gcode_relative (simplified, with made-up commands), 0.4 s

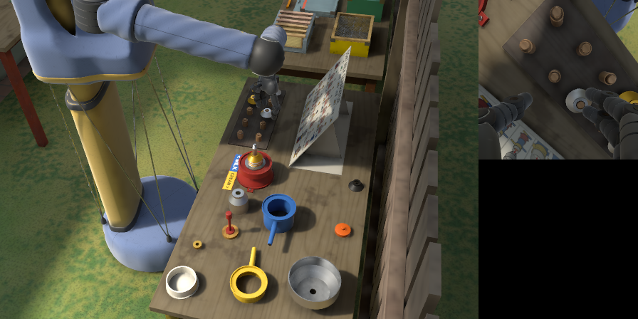R 608 44 91, -1 -1 -100, -56 83 0, 81, tips 0 -52 177, 15 51 178, -15 51 178. Base. Camera 698 -1681 1507, -9 70 -71, 100 9 -4

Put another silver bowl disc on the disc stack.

G91 G1 X-5.5 Y43.9 Z-24.7 A0.0 B-0.1 C0.2 S80.8
